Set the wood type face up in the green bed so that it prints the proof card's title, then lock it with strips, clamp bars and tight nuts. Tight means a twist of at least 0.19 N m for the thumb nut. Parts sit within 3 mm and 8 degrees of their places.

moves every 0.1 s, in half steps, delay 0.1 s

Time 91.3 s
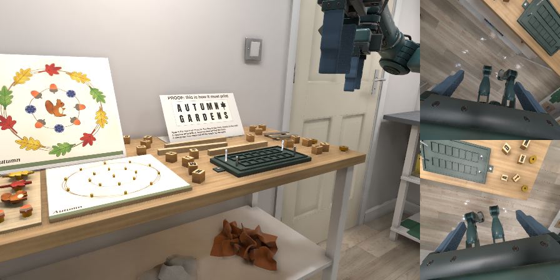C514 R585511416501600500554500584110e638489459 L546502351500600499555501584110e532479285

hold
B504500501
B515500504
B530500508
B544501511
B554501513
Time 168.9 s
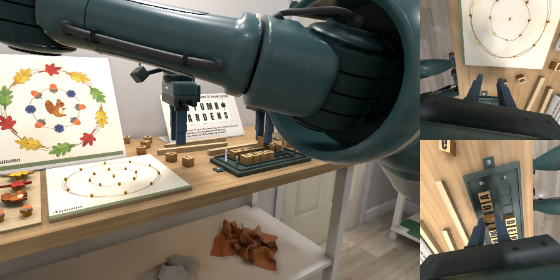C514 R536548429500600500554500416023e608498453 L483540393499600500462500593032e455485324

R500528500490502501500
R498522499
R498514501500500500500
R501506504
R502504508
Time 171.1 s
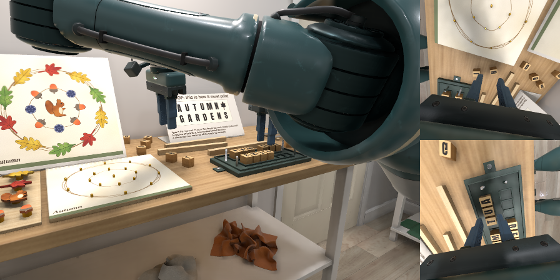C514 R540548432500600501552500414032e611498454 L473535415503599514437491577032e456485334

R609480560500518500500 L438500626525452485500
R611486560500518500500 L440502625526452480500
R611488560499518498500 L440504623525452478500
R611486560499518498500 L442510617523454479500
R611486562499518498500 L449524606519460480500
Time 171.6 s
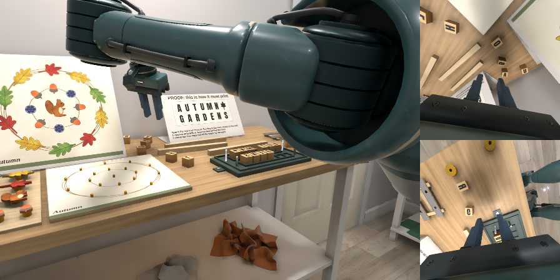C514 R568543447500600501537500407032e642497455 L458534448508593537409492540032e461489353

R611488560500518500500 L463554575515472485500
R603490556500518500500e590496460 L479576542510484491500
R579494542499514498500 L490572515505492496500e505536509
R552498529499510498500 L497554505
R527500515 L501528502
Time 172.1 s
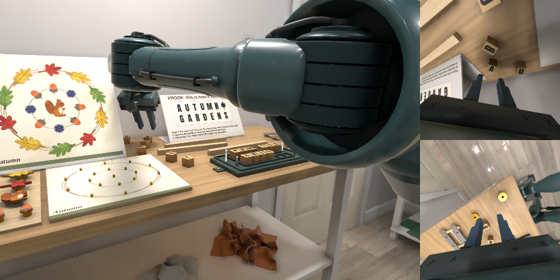C514 R595540462500600500522500402032e667497446 L449547465509587548402500518032e469499367

hold
R500500500502500499500
hold
hold
L501516498500502500500
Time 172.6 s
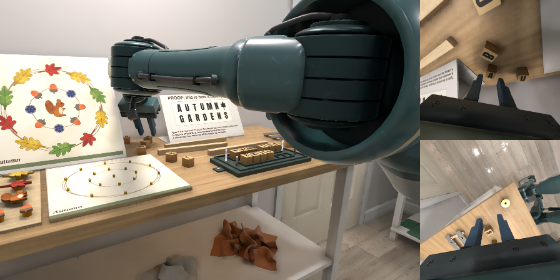C514 R598540464501600501520500402032e670497444 L450551465509587549402500518032e469501367

L501532496500506500500
L501532496
L502522499500502500468
hold
L500504500
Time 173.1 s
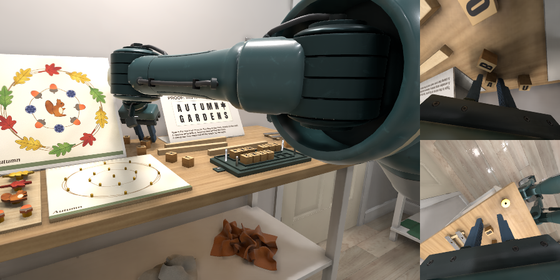C514 R598540464501600501520500402032e670497444 L450556464510587548402500521032e468503367

hold
L499498498
L500478500
L506456498499502502500
L534446488493520510500
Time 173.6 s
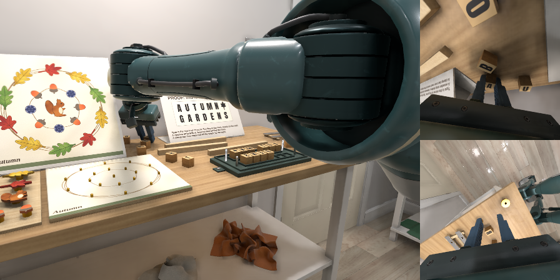C514 R598540464501600501520500402032e670497444 L450555464510587548402500521019e468503366

L566452475486542517500
L595470462481562520500
L614488455479576523500
L624498452478582519500
L623502450479584514500
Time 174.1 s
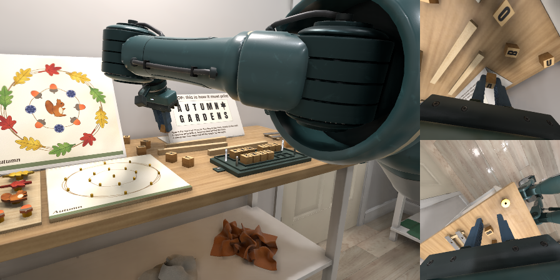C514 R598540464501600501520500402032e670497444 L468546457513594533420490559019e467494364

L624502452479586508500
L625500450480586504500
L625498451481586499500e528488532
L625498451482586495500e531496535
Re498506501 L624498452484584488500e535504542
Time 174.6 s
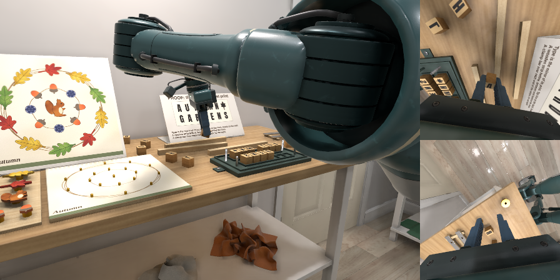C514 R598540464501600501520500402032e670497444 L500546443519598503485500599019e471491369

L623500450485584484500
L621500451486584479500
L621498451487580475500
L614498455487574470500
L602498458489566470500
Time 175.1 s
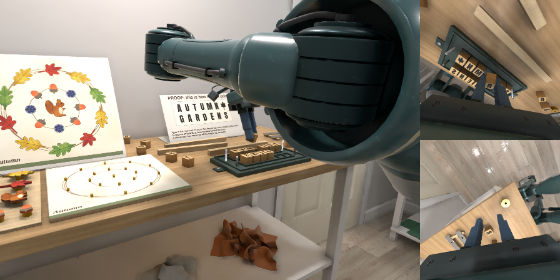C514 R598540464501600501520500402032e670498445 L532546429523593472558509581019e481495380

L575502470493548477500
L546504480496528485500
L521504492498512492500
hold
L500500500500500500500
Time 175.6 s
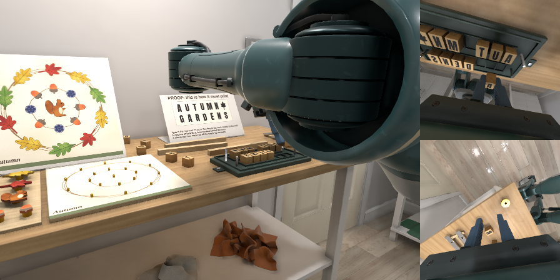C514 R598540464501600501520500402032e670498445 L549546422526587457585501552019e490500386

hold
L498500501
L494502502
L490506503498500501500
L492516500492500502500
L498526499487502504500
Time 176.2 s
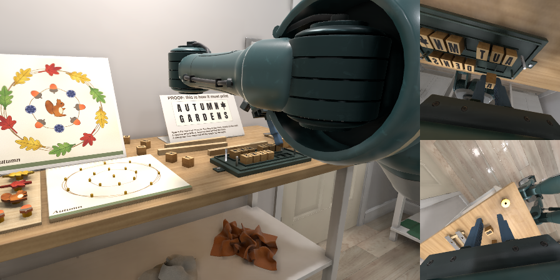C514 R598540464501600501520500402032e670498445 L548547422526586456585502552019e489500386

L499528498488502503500
L500522500
L501512502
L501506504
L502502508
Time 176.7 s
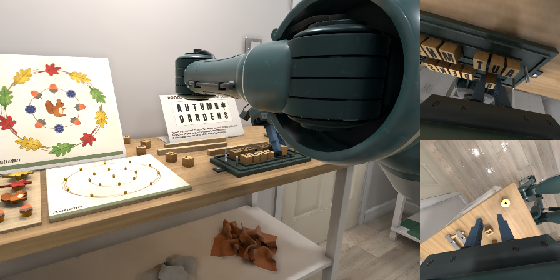C514 R598540464501600501520500402032e670498445 L548553423524584451585506552019e492504388

L502502506502500499500
L500506500508500498500
L498508492513500496500
L498506492512498497500
hold
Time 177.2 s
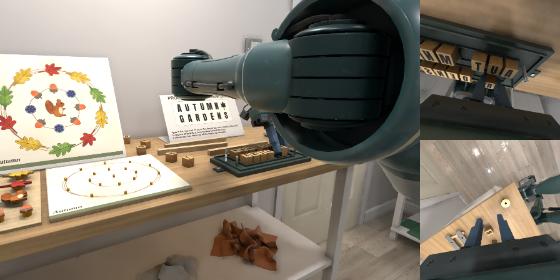C514 R598540464501600501520500402032e670498445 L548553423525586456586501552019e491504387

L500502500500500500500
hold
R496500501500496500504 L500498500500500500514
R483504499500480500500 L500500500500500500509
R466508497500460500500 L500496500
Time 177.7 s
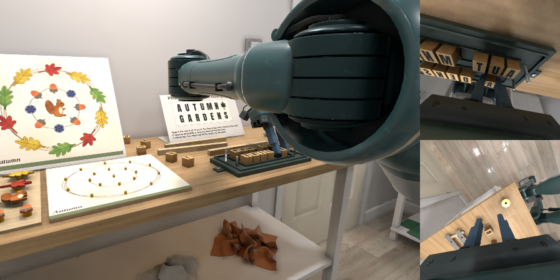C514 R597540464501600501522500403036e669498445 L548554422526586457585501552026e489504386

R449512496500440500500 L498478499
R436516495500424500500 L488458495503498503500
R432516495499418498500 L453456480509494510500e455460467
R431516493499418498500 L417462465513488515500e430456445
R429516493500418500500 L393474454516484518500e415460422
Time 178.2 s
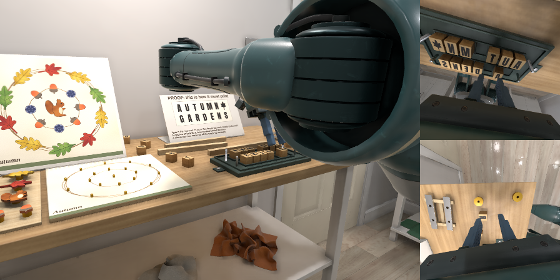C514 R583544462501600500575499434036e658499451 L542546420523589461584502555028e485499383

R430518495500418500500 L386482450518484520500
R432522495500418500500 L383488448518484520500
R434524494500422500500 L381488449520482519500
R451524495500440500500 L381486449520482519500
R470522496500462500500 L383486448520482519500
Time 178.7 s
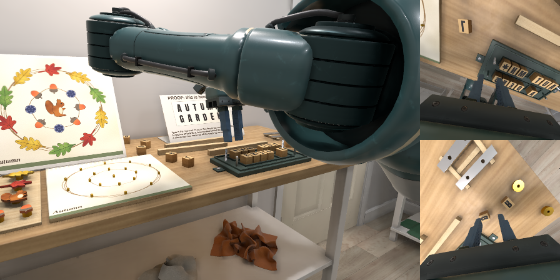C514 R566549461501600500600499495036e641501455 L514542408513597479575505566028e464492358

R487512498500482500500 L386486450520482517500e463490386
R496504499 L391490452519484515500
L412494461514488513500
L442500473509490510500
L471500487
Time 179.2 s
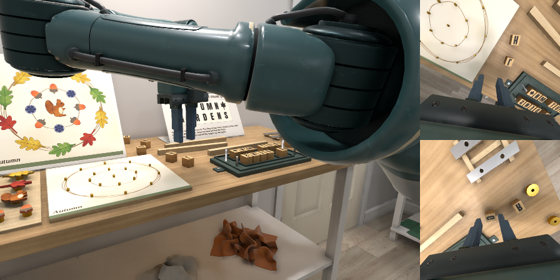C514 R562552460501600500599499512036e637502456 L485539395501600498563501578028e454491329

hold
L498500501500500500500
hold
R500502500
R500516500
R500530500
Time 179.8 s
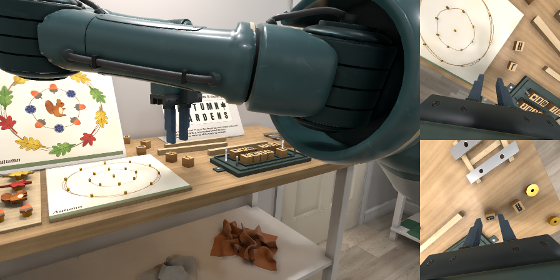C514 R562552460501600500599499512036e637502456 L483540394499600500562501579028e454492325

R502530499
R500520500500500500464
R500510500e500498500
Re500496500
hold
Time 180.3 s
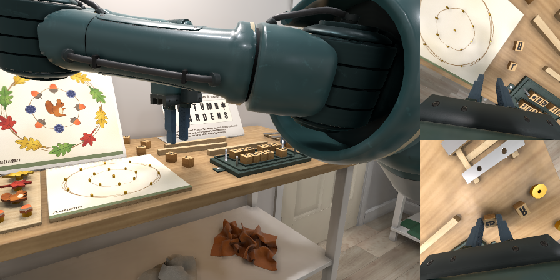C514 R562558460501600500599499512024e637504456 L483540394499600499562501579028e454492326

R500498500
R500480500
R499458496501504502500
R494442481501518502500
R490440463500534500500
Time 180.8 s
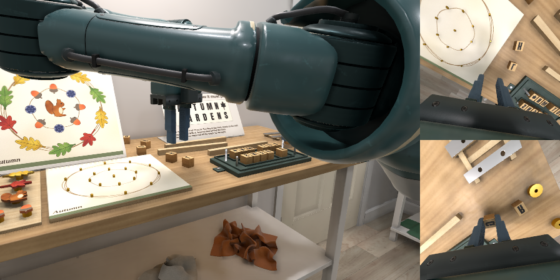C514 R562554460501600500599499511023e637502456 L483540394499600499562501579028e454492326

R482460438500556500500
R475482422500574500500
R473496412500582500500e461486501
R473500414498582501500
R476506415498582501500
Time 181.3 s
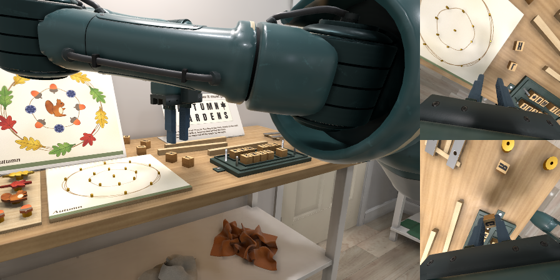C514 R557545444501600501591500459023e631498456 L483540394499600499562501579028e454492326

R477512421501576502500
R483516442501554502500
R491516469498530501500
R497512488498514501500
hold
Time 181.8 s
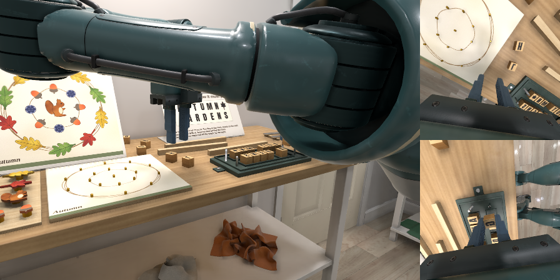C514 R552547427501600501558500418023e621498456 L483540394499600499562501579028e454492326

hold
hold
R500514500492502502500
R502526499484502502500
R502528499486500502500
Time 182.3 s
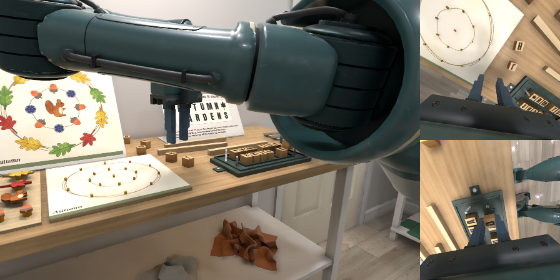C514 R552550426500600497554497416023e622499456 L483540394499600500562501579028e454492326

R500522500
R501514502
R502506506
R502502508
R500502508502502499500
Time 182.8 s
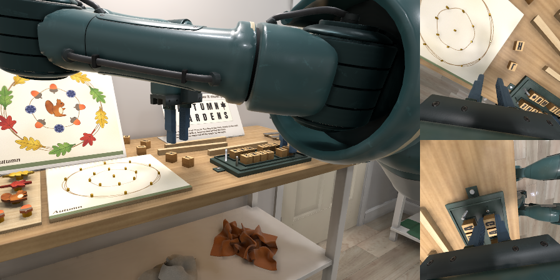C514 R552554426499600492554494416023e624503456 L483540394499600500562501579028e454492325

R500506506510502499500
R498508501518500497500
R498508501
R501506502506500498500
hold
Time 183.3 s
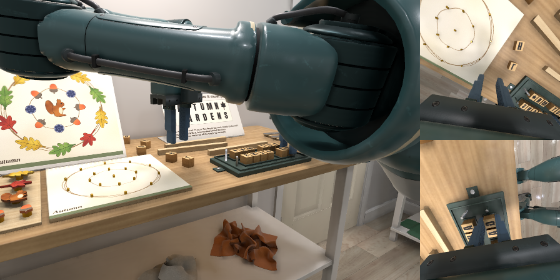C514 R552555426501600499554499416023e622502456 L483540394499600500562501579028e454492326

hold
R500500500500500500500
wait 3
R500500500500500500514
R500500500500500500509
hold
hold
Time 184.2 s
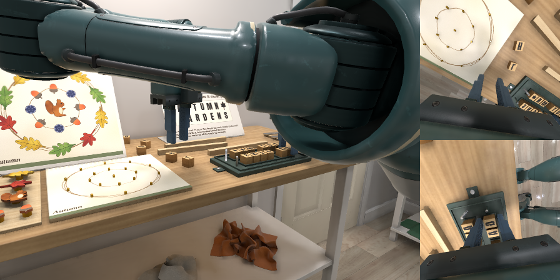C514 R552555426501600499554499416032e622502456 L483540394499600499562501579028e454492326

R500500500500500500504
R500484500
R501464502500504500500
R508454514500530500500
R518458528500564500500
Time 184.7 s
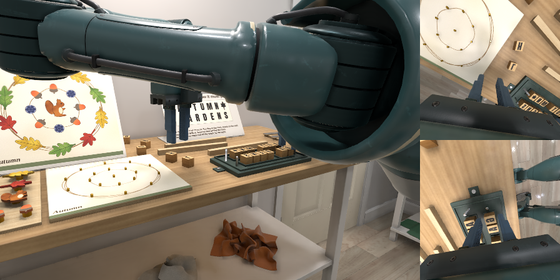C514 R553550427501600499551499414036e622500456 L483540394499600499562501579028e454492326

R525472537500584500500
R528486540502592499500
R526494540500592500500
R526498538500592500500
R526500538500594500500
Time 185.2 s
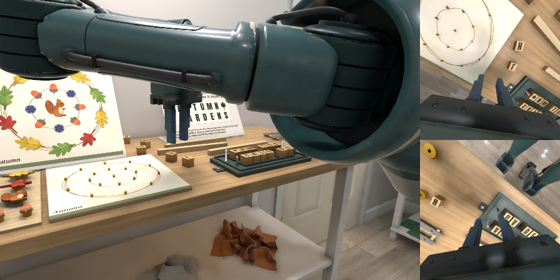C514 R559544437500600499476499403036e631497456 L483540394499600499562501579028e454492326

R528500538500594500500e534492496
R528500540500592500500e536492496
R526500540502592499500e530492496
R526500540502594499500
R526500540500594500500
